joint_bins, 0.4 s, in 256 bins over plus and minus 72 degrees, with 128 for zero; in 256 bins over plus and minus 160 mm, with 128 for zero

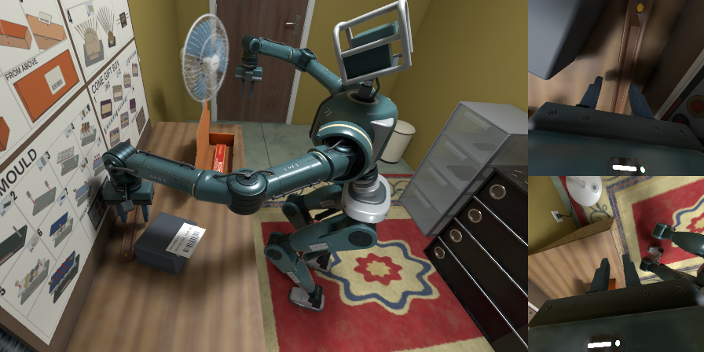R joints 104 33 -84 87 101 -103 -57, 492 -148 163, 1 2 -100, -92 -40 -2, 24. L joints 90 59 -88 55 88 -90 -64, 533 530 33, 4 2 -100, 87 50 5, 47. Torso joints 252. Base. Camera 81 884 634, 20 -74 -64, -93 -35 11

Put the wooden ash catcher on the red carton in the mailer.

128 128 128 128 128 128 128 55 128 128 128 129 128 127 128 180 128 128 128 128
